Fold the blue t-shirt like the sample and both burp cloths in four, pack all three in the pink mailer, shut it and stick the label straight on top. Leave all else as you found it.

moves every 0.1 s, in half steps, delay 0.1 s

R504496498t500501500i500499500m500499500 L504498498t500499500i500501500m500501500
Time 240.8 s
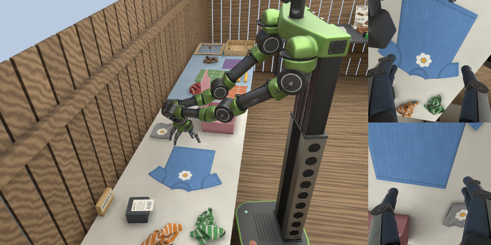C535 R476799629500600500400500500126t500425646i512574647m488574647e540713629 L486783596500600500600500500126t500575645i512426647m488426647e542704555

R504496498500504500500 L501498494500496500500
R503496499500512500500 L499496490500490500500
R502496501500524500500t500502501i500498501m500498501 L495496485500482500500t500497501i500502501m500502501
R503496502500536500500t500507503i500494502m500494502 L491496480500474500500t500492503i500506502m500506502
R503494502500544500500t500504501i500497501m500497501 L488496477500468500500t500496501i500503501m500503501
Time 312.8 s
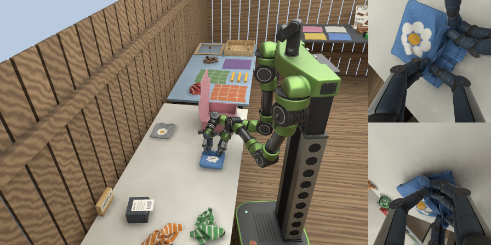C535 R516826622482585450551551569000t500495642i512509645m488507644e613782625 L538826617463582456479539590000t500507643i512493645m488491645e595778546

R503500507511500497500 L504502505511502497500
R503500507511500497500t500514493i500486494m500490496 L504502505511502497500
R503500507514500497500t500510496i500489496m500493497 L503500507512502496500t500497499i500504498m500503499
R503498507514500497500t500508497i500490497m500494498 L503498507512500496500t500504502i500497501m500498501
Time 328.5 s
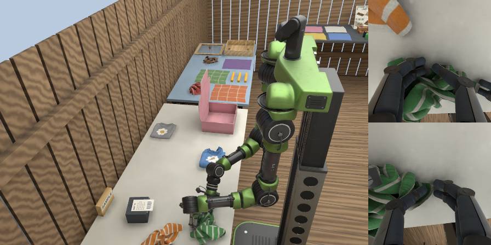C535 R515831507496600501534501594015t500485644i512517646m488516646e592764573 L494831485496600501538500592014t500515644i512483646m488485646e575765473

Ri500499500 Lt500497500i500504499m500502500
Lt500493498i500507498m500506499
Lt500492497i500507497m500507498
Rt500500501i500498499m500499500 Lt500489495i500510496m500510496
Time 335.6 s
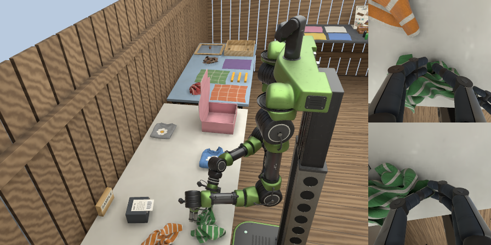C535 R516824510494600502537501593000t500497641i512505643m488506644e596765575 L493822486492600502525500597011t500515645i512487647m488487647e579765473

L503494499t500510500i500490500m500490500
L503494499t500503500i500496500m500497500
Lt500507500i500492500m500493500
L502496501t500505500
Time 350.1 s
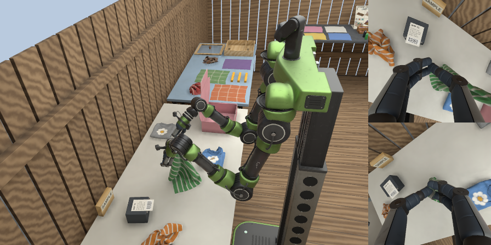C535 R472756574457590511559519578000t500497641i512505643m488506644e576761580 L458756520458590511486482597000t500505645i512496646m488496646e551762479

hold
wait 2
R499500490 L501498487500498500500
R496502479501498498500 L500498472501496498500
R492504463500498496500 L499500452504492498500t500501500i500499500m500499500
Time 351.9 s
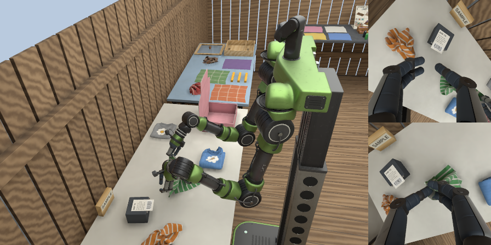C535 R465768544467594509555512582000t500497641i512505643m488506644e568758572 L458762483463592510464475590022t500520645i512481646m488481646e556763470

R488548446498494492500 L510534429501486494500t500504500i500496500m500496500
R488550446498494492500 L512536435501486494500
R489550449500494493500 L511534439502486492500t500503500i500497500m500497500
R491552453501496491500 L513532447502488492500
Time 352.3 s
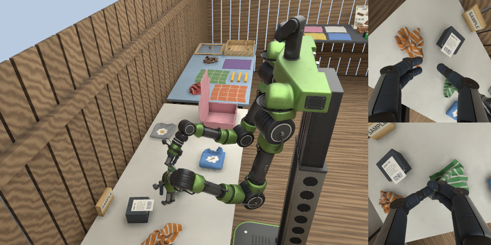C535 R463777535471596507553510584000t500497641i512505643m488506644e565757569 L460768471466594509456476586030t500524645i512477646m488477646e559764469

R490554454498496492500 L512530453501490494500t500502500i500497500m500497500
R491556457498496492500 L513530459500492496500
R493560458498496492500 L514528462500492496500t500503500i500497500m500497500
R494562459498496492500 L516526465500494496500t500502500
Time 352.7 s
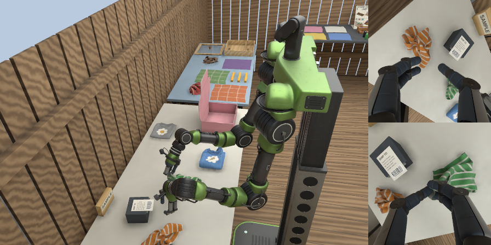C535 R461786527476597506552507585000t500497641i512505643m488506644e563755566 L462773464469595508451476584035t500526645i512474646m488474646e561764468

R493564461498496492500 L517526468500494493500t500503500i500497500m500497500
R494566464498496492500 L516524470500494493500i500498500m500498500
R496568467498496492500 L514524473500492493500t500502500i500498500m500498500
R496568472497496493500 L513524478
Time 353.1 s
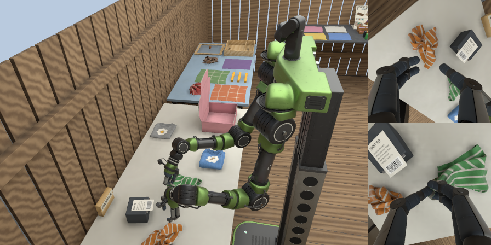C535 R460798521481598505550505586000t500497641i512505643m488506644e560753564 L464778458472596508447478582041t500529645i512472646m488472646e562764468

R497568477499496495500 L515524483500494496500t500502500i500499500m500499500
R498568480499498495500 L514522485t500501500i500499500m500499500
R500568481499500495500 L514522488499496497500t500501500i500499500m500499500
R499570483499500495500 L512522488499496497500m500499500
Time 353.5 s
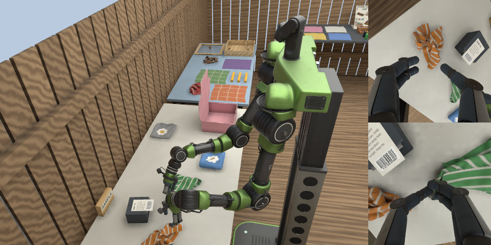C535 R459809517485599505549503587000t500497641i512505643m488506644e557751562 L466782455474596507444479580043t500531645i512471646m488471646e564764468

R500572484498500496500 L512522488499496497500t500501500i500499500m500499500
R499572486496500495500 L511520490499496497500i500499500m500499500
R502572489 L511520493499498497500
R501562494498500496500 L509516496499498497500
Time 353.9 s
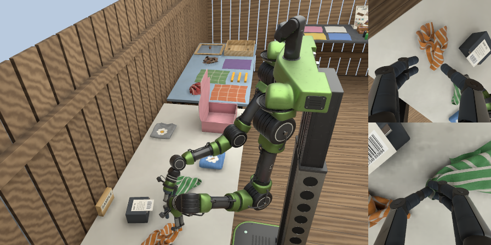C535 R459822514488599503549503587000t500497641i512505643m488506644e553748560 L467786453475597506442480579044t500531645i512470646m488470646e566765469

R502550497 L507512500
R503528499499500497500
hold
hold
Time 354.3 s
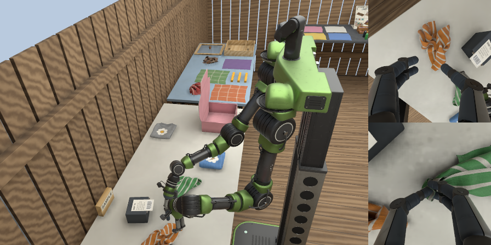C535 R459828513490599503549502587000t500497641i512505643m488506644e550746558 L468788453476597506441481579045t500531645i512470646m488470646e567765469

hold
R502498501
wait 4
L503496502
hold
hold
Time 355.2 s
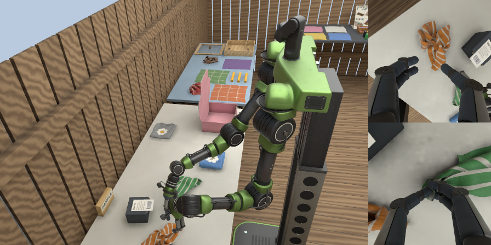C535 R459828513490599503549502587000t500497641i512505643m488506644e549746558 L468787453476597506441481579045t500531645i512470646m488470646e567765469

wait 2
Ri500488495
Rt500508496i500493497m500491496
Rt500496502i500503501m500501501
Rt500488505i500509503m500508503
Rt500487505i500510503m500509503
Rt500489504i500508502m500509502
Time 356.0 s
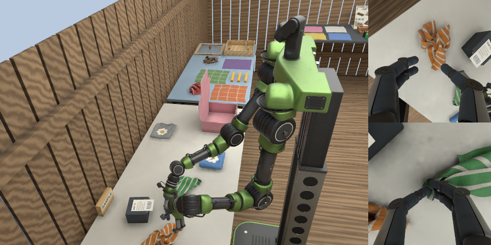C535 R459828513490599503549502587007t500488645i512511646m488511646e549746558 L468787453476597506441481579045t500531645i512470646m488470646e567765469

Rt500496501i500504501m500504501
Ri500501500m500501500
Rt500498500i500502500m500502500
Rt500498500
R503496502i500502500
hold
Rt500498500i500503500m500503500
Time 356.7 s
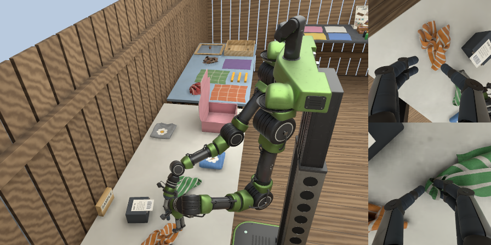C535 R459828513490599503549502587018t500482646i512516647m488517647e550746558 L468787453476597506441481579045t500531645i512470646m488470646e567765469

hold
hold
hold
Rt500497500i500503500m500503500
R502496501
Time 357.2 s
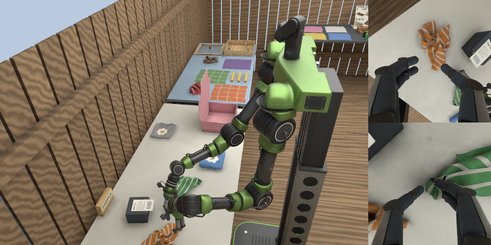C535 R459828514490599503549502587023t500479646i512519647m488520647e550746558 L468787453476597506441481579045t500531645i512470646m488470646e567765469

hold
hold
Rt500497500i500503500m500502500
hold
hold
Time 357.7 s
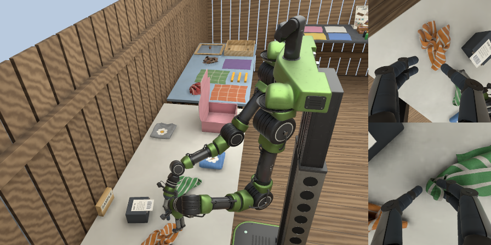C535 R459828514490599503549502587031t500475646i512523647m488523647e550746558 L468787453476597506441481579045t500531645i512470646m488470646e567765469

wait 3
R502492501t500498500i500502500m500503500
R502474501
R503454502t500498500i500503500m500503500
R504438505t500498500i500503500m500503500
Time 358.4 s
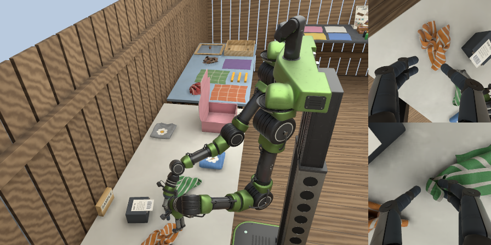C535 R459825513490599503549503587036t500473646i512526647m488526647e551747559 L468787453476597506441481579045t500531645i512470646m488470646e567765469

R506436506
R504452505
R503472502
hold
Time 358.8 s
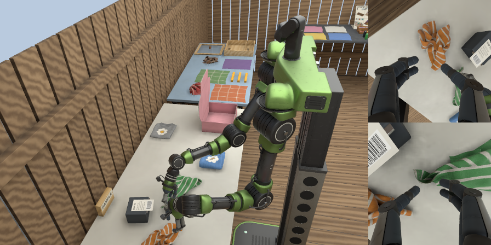C535 R459816514490599503549503587039t500471646i512528647m488528647e553749560 L468787453476597506441481579045t500531645i512470646m488470646e567765469

hold
hold
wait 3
R511492516499504502500 L503502514499500497500
R519484535499510502500t500498500i500501500m500501500 L503506530
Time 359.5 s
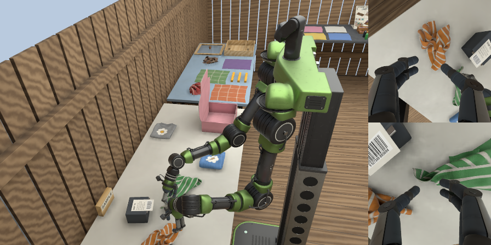C535 R459816514490599503549502587039t500471646i512528647m488528647e553749560 L468787453476597506441481579045t500531645i512470646m488470646e567765469

R532472559497516501500 L503514553499502495500
R541464579497522501500t500498499i500502499m500502499 L503518572497502493500
R548462590497526501500i500502499 L503522584497502493500
R551464594497528501500i500502500 L503524588497502493500
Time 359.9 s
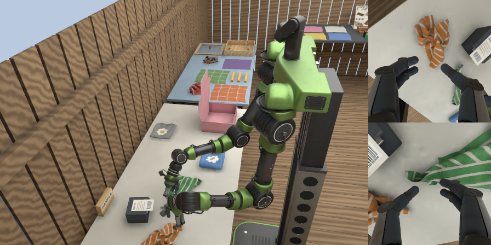C535 R464812524490599502557504582043t500469646i512529646m488529647e563756566 L468790462480598505442484579045t500531645i512470646m488470646e568765471

R549470593497528501500t500499500m500501500 L500526589498504492500
R548476590498528499500t500499500 L499528591498504492500
R548484590498530499500 L498528592498502492500
R547488589498532499500m500501500 L497530594498502492500
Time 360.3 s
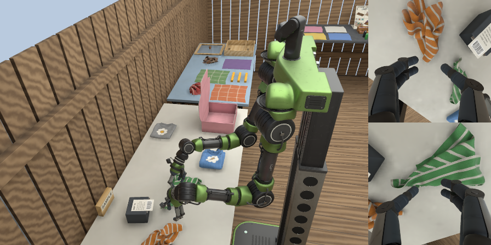C535 R471807539490599502570506572045t500469645i512531647m488530646e574761573 L468795476484599504442488581045t500531645i512470646m488470646e569765472

R547494589498534496500 L496530596498502492500
R547498589497536493500 L496534596497502489500
R546500586496538491500 L493536596497500489500
R545502584496540491500 L490536597497500489500
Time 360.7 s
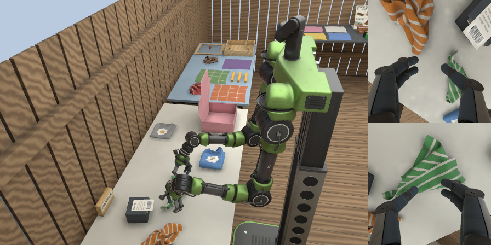C535 R479806554492600502582505556045t500468645i512531647m488531646e583763577 L467800492490600502442493581045t500531645i512470646m488470646e566765473

R545506584496540491500 L489538599497500489500
R545510581498540492500 L489538599497500489500
R537510569497534493500 L492534586499500490500
R529510553499528495500 L493526569500500493500
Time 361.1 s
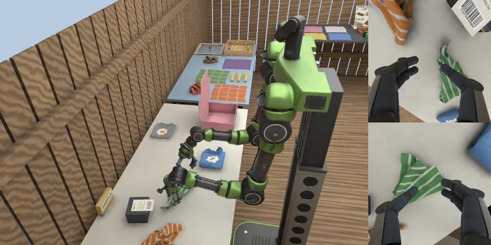C535 R486807568498600501593502536045t500468645i512531647m488531646e590764579 L464807508497600500442498581045t500531645i512470646m488470646e559764476

R518506532 L497516540
L499506521
R504500505500502500500 L501502505500500500500
hold
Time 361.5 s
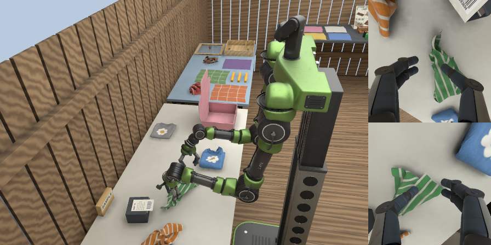C535 R488809573500600500596500527045t500468645i512531647m488531646e591765580 L463810515500600500442500581045t500531645i512470646m488470646e557763478

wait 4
L501498498
hold
hold
hold
R502498497497494501500 L497500498500502500500
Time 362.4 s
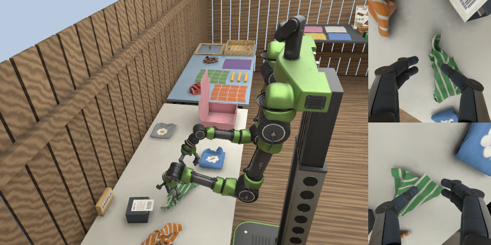C535 R488809573500600500596500527045t500468645i512531647m488531646e591765580 L463810515500600500442500581045t500531645i512470646m488470646e557763478

R500500493495486504500t500501500i500499500 L493500496t500499500m500501500
R497500489490476508500t500501500i500499500m500499500 L487500494500506500500
R497504486488468512500m500500501 L484502492500506500500
R496506484486462512500m500499500 L481504493500508500500t500496500i500503500m500503500
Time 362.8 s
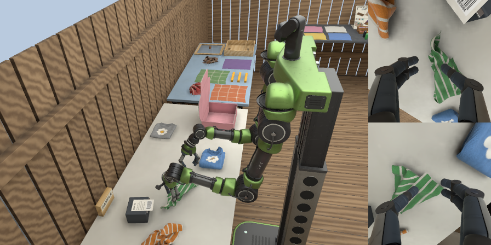C535 R488809572498600497594504535044t500469645i512530647m488531646e592765580 L462810515500600500443500583044t500531645i512470646m488470646e555763478

R497508482486460512500 L484508492500508500500t500500501i500500501m500500501
R496512484484460511500 L484508492500508500500t500497500i500503500m500503500
R496514484484460511500t500501500i500499500 L485510493500510500500t500499500i500501500m500501500
R497516486483460513500m500499500 L485512493500510500500t500499500
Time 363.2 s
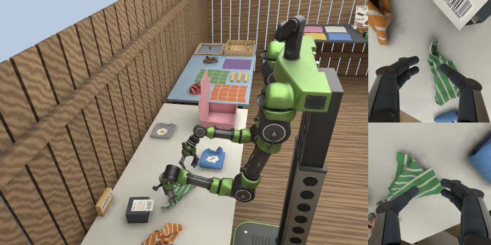C535 R487810569493599488584512552044t500469645i512530647m488530646e592765580 L459811513500600500447500585041t500529646i512471647m488471647e552762478

R497518486483458513500 L487516494500508500500i500501500
R498520487484458514500 L487516494500508500500
R498522487484458514500 L490516494500508500500t500499500m500501500
R497524489484460514500m500499500 L491518495500508500500i500502500
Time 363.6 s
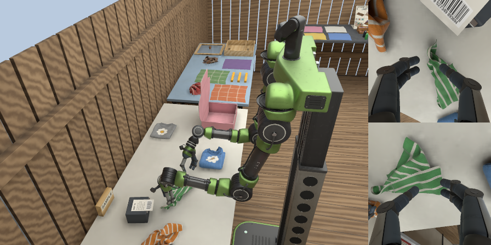C535 R486813566491597477569523569042t500470645i512529647m488529646e590764581 L456814512500600500451500587039t500528646i512472647m488472647e549761478

R497526489484462511500 L493520496502508501500
R498530492487468511500 L493522496501508503500i500501500m500501500
R499538490490476508500 L493524496
R500548493 L495528497500504500500
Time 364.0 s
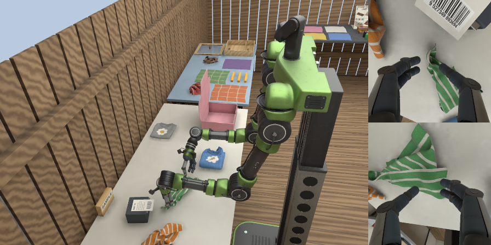C535 R486819564490593466548534580042t500470645i512529647m488529646e584763583 L455818512500600500456500590037t500528646i512474647m488473647e547761478

R500554493497494501500 L498532496
R500550496 L499532497
R501540498 L501528498
R504526505 L501520498
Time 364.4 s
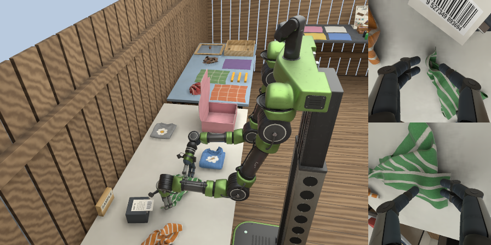C535 R485827563491593464545536582042t500470645i512529647m488529646e581763583 L454823511500600500457500590037t500528646i512474647m488474647e546760479

R504512512 L503514499
R504504521 L503512499
R504502528 L502512501
R504502533i500504501 L502514501
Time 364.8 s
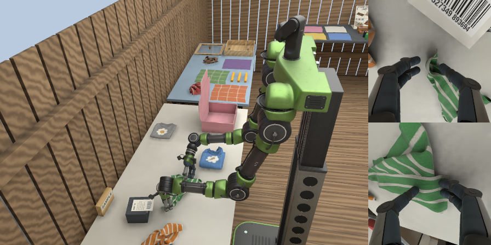C535 R485829565491593464545536582040t500470645i512525646m488528646e581763584 L454826511500600500457500590037t500528646i512474647m488474647e546760479

R504502535i500505501 L502514501
R506500536505500499500i500506502m500501501 L502514501
R506502536511500497500i500507502m500502501 L502514501
R505502534516500496500i500508502 L502512501
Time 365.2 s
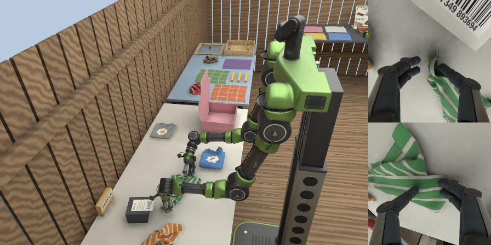C535 R486829571491593465545535582039t500470645i512525646m488528647e580762585 L454829511500600500457500590037t500528646i512474647m488474647e545760479

R504506528522500495500 L501510498
R503506518525500494500i500508502m500502500 L501508498
R502508508527500493500i500508502 L501506498
R502508504527500493500i500509502m500503500 L500504500
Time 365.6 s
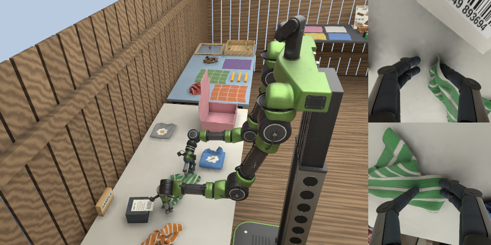C535 R486830575494597476545524586040t500470645i512526646m488528647e580762585 L454830511500600500457500590037t500528646i512474647m488474647e545760479

R502510501529500492500i500509502 L502502501
R502510501529500492500i500510502 L502502501
R503510499529500492500
R503510499523500493500i500510502
